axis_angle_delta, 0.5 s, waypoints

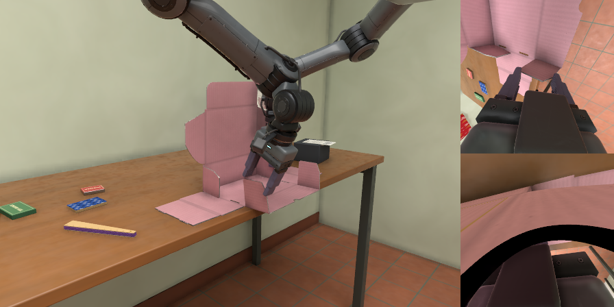R 433 -127 56, 2 0 -100, 1 -100 0, 2. L 287 117 82, 45 0 -89, -89 -1 -45, 64. Base. Camera -228 715 326, 70 -68 -22, -70 -72 0

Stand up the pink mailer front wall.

right position: -0.2 -0.1 -0.9; rotation: 0.19 0.96 -0.20 1.0; gripper: 0.0
left position: 4.6 0.1 2.1; rotation: 0.01 1.00 0.00 12.2; gripper: 6.4
base: 0.0 0.0 0.0
